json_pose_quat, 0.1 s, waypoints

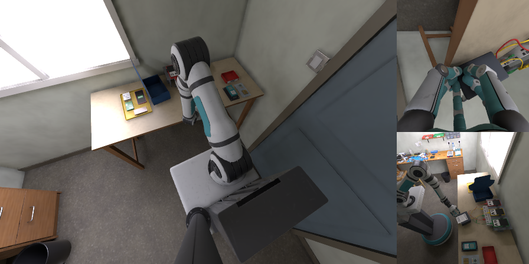R 537 -126 883, 52 -56 -64, 45 -46 77, 14, tips 0 -16 146, 15 -5 147, 5 4 141, -22 4 145, -18 -8 148. Base. Camera -6 160 1696, 42 -21 -88, -44 -90 0
{"arm": {"position": [0.537, -0.126, 0.883], "rotation": [0.395, 0.841, 0.337, 0.154], "gripper": 0.014, "thumb": [0.000, -0.016, 0.146], "index": [0.015, -0.005, 0.147], "middle": [0.005, 0.004, 0.141], "ring": [-0.022, 0.004, 0.145], "little": [-0.018, -0.008, 0.148]}, "base": [0.000, 0.000, 0.000]}

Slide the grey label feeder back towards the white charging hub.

{"arm": {"position": [0.556, -0.128, 0.883], "rotation": [0.396, 0.838, 0.338, 0.162], "gripper": 0.023, "thumb": [0.000, -0.016, 0.147], "middle": [0.013, 0.022, 0.150], "ring": [-0.005, 0.016, 0.148], "little": [-0.014, -0.004, 0.146]}}
